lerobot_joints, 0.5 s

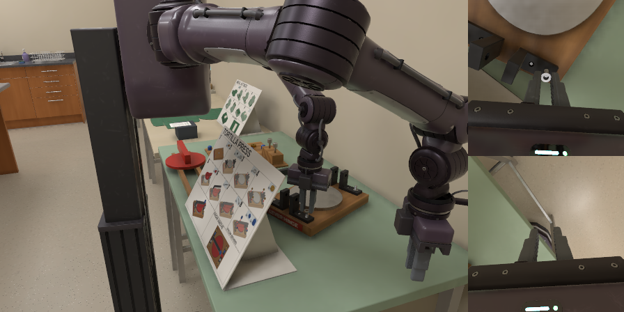R joints 93 65 -119 87 -65 3 -48, 463 -422 968, -1 0 -100, -34 -94 0, 22. L joints 77 -1 -113 79 -65 -8 43, 398 -58 896, 0 0 -100, 80 -61 0, 14. Torso joints 877. Base. Camera 64 -868 1396, 14 92 -37, 99 -16 -2
{"right_j1.pos": 93.3, "right_j2.pos": 65.4, "right_j3.pos": -118.5, "right_j4.pos": 87.5, "right_j5.pos": -64.7, "right_j6.pos": 2.5, "right_j7.pos": -47.7, "right_grip.pos": 20, "left_j1.pos": 77.2, "left_j2.pos": -1.2, "left_j3.pos": -113.4, "left_j4.pos": 78.7, "left_j5.pos": -64.8, "left_j6.pos": -8.3, "left_j7.pos": 43.5, "left_grip.pos": 13, "t1.pos": 876.9, "forward.pos": 0.0, "left.pos": 0.0, "turn_left.pos": 0.0}

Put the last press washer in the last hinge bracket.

{"right_j1.pos": 93.3, "right_j2.pos": 65.4, "right_j3.pos": -118.5, "right_j4.pos": 87.5, "right_j5.pos": -64.7, "right_j6.pos": 2.5, "right_j7.pos": -47.7, "right_grip.pos": 20, "left_j1.pos": 75.8, "left_j2.pos": -1.7, "left_j3.pos": -114.4, "left_j4.pos": 76.8, "left_j5.pos": -63.5, "left_j6.pos": -8.7, "left_j7.pos": 42.3, "left_grip.pos": 9, "t1.pos": 876.8, "forward.pos": 0.0, "left.pos": -0.1, "turn_left.pos": 0.0}
